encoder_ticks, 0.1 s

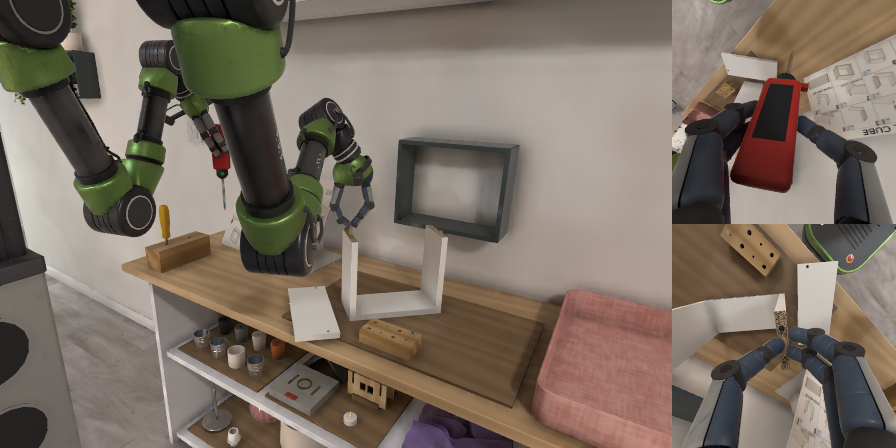R joints -24 22 102 -38 -104 -127, 572 -74 1030, 0 0 -100, -71 70 0, 1, tips 0 -8 144, 12 13 145, -12 8 147. L joints 15 17 140 0 -113 -138, 503 272 1175, 29 -37 -88, 70 71 -7, 35, tips 0 19 141, 12 -33 148, -12 -32 148. Torso joints 685. Base. Camera -209 -552 1314, 79 53 -30, 56 -83 1
1776,2298,3213,1618,869,598,1,0,-8,144,12,13,145,-12,8,147,2219,2242,3637,2053,765,473,35,0,19,141,12,-33,148,-12,-32,148,685,0,0,2048

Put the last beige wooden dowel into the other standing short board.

1779,2282,3227,1615,875,596,0,0,-1,142,12,14,145,-12,-3,142,2219,2244,3637,2054,763,473,20,0,-13,121,12,2,136,-12,1,137,685,0,0,2048
